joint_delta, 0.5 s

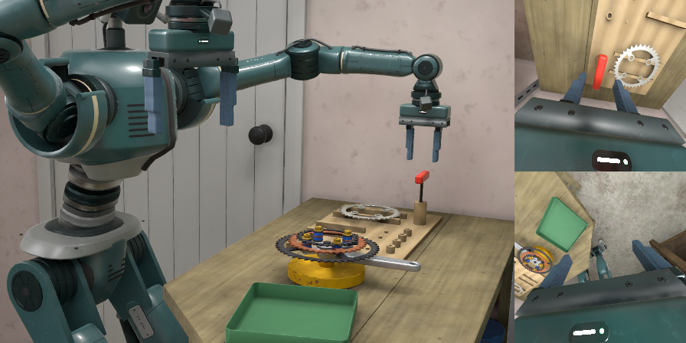R joints 145 57 -126 83 -64 106 -137, 438 -394 1206, 0 1 -100, -38 -93 0, 110. L joints 111 48 -121 50 111 -87 -93, 557 481 1031, 0 -1 -100, -100 1 0, 50. Torso joints 405. Base. Camera 945 -1261 1339, -42 89 -20, 90 43 1

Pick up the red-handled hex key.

R504509499501495505499500 L483504504500496515484500 B500500500
